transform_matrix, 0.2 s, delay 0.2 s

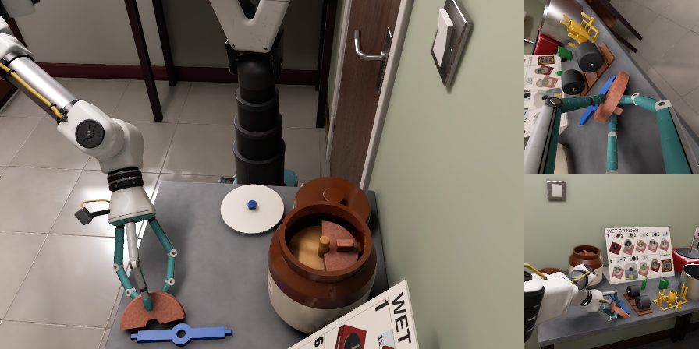R 652 -45 27, 69 38 -61, -57 -24 -79, 18, tips 0 -17 199, 11 9 199, -13 9 198. Camera 949 233 703, -68 -16 -72, -22 98 -2
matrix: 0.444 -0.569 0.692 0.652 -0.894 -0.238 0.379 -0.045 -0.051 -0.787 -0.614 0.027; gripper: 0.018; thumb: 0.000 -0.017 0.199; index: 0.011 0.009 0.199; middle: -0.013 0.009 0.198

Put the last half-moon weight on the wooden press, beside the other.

matrix: 0.425 -0.613 0.666 0.647 -0.900 -0.208 0.383 -0.047 -0.096 -0.762 -0.640 0.046; gripper: 0.003; thumb: 0.000 -0.003 0.194; index: -0.001 -0.004 0.193; middle: -0.001 -0.002 0.193
